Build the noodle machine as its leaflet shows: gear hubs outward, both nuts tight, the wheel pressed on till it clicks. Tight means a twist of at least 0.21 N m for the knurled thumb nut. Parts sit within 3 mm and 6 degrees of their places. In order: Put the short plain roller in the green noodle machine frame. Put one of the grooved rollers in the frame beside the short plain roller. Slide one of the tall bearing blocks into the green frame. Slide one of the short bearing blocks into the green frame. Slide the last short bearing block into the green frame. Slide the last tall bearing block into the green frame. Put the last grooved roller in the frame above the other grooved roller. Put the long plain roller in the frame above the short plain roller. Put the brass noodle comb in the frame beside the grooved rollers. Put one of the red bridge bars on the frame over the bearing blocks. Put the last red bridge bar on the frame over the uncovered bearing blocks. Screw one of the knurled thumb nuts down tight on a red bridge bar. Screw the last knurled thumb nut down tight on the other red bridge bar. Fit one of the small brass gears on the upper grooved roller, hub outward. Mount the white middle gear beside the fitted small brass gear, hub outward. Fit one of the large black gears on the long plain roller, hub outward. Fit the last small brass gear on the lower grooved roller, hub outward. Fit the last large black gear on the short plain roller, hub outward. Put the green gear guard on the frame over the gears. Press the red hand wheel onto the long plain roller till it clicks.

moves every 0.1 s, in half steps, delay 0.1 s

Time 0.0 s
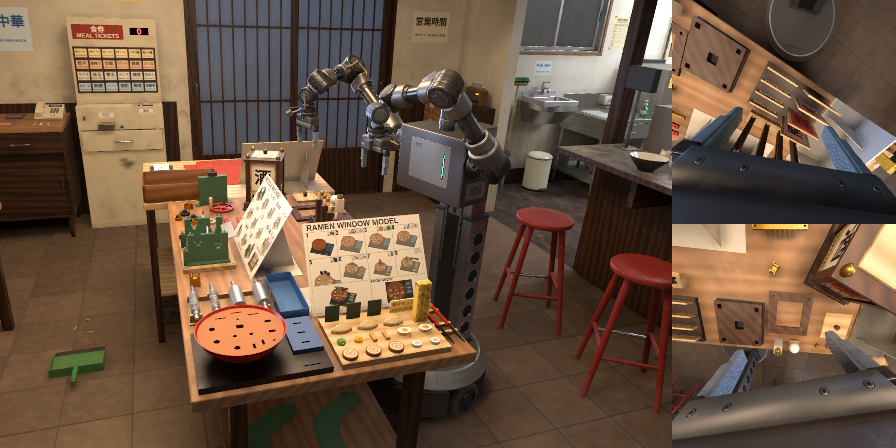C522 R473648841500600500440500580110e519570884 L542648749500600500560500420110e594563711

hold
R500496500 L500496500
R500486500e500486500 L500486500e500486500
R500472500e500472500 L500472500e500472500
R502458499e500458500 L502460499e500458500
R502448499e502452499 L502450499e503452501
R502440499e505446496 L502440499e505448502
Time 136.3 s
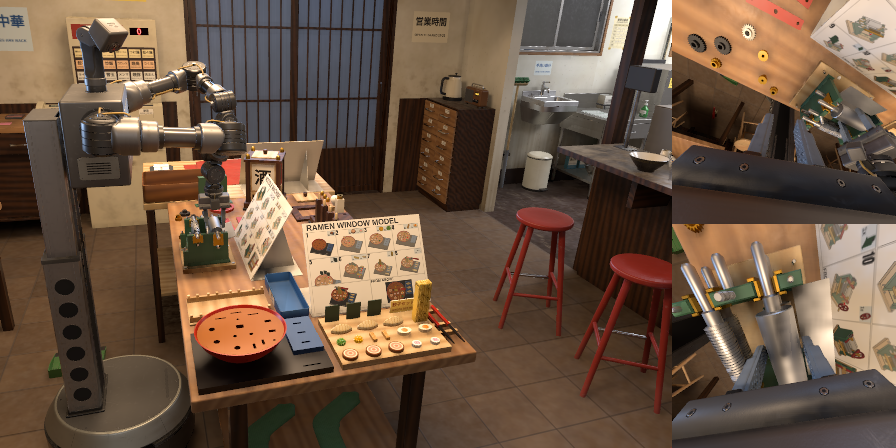C522 R393702723499600501595501531049e420604676 L380666776473594481557500418030e356577827

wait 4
R499502498
hold
hold
hold
R500480500 L504506509504492500500
R501458497 L509514522508482499505
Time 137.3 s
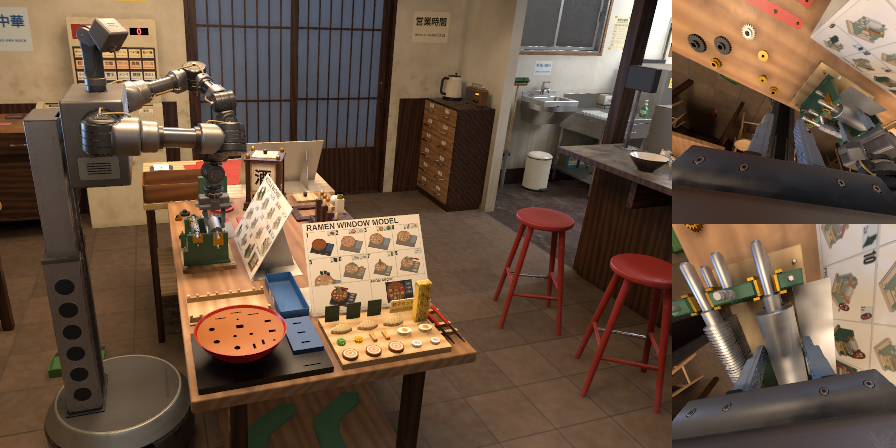C522 R393702723499600501595501531049e420604676 L380666776473594481557500418030e356577827

R504436494 L519532540513470499500
R510428483 L527550554514462498500
R522422458 L537572567519452499500
R537416433 L546588579522442495500
R548418413e527418402 L552598583524434495500
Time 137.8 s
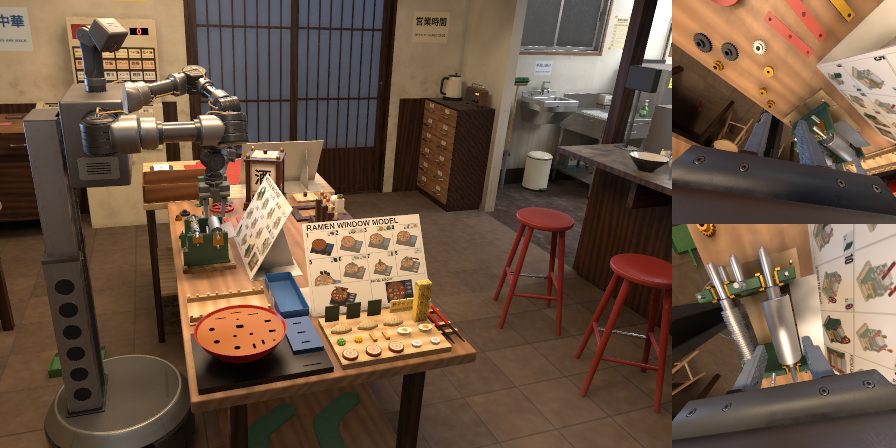C522 R395688720500600501595500531049e422594671 L385675786478596484576507435035e355583829

R552422407e518404397 L554604584523426493500
R548432417e508414406 L556604583522422491500
R540440434e504438416 L557604585521422489500
R528454454e501462439 L557600585519426488500
R520466470e498470460 L556594583517432489500
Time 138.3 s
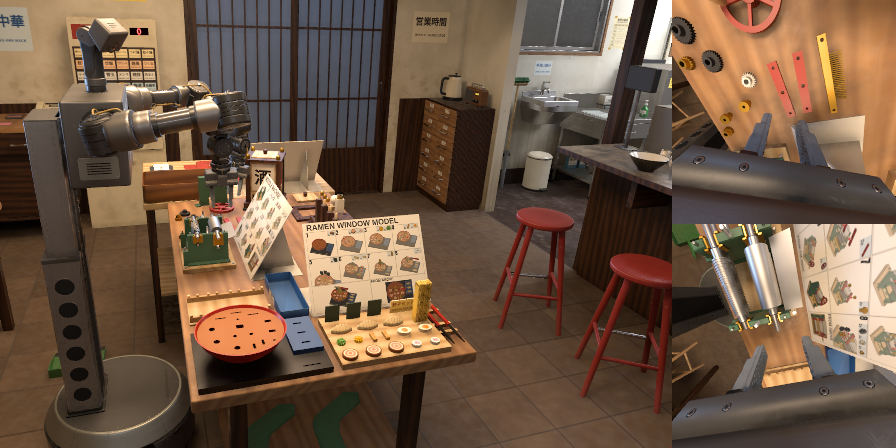C522 R406670700499600501595500531049e426575648 L398699806490599492599510491035e356599830

R511482485e499486481 L549584577513444490500
Re500496494 L541570567509456490500
L531558554507468491500
L524548542506480493500
L516540524503490497500
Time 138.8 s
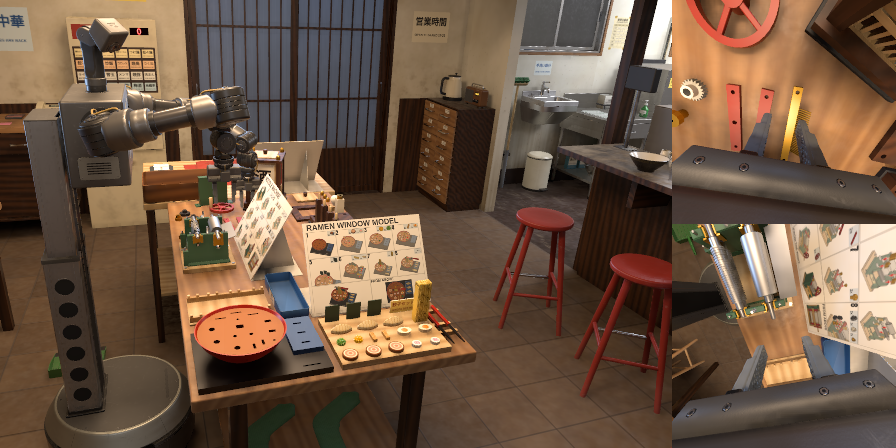C522 R409666696499600501595501531049e426572643 L408718824498600499594502535035e359614825

L509532511
L505518502
hold
hold
hold
